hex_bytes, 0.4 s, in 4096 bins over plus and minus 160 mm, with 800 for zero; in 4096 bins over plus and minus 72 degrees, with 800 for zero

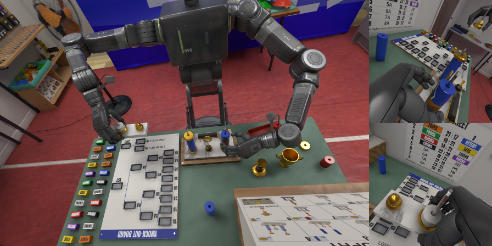R -350 526 382, 30 95 0, 0 0 -100, 50, tips 15 14 125, 21 79 125, 5 79 125, -13 79 122, -28 78 109. L 68 658 369, -61 50 61, 71 0 71, 52, tips 15 -13 124, 23 -80 125, 6 -80 125, -10 -40 66, -21 -39 59. Base. Camera 1641, -15 80 59, 98 18 0

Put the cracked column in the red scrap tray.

800800800800800800A2E8008008008008008008008008008097F38008008008008097FA88780080080098E8017C4800800851801803851800800800800800800800800800800
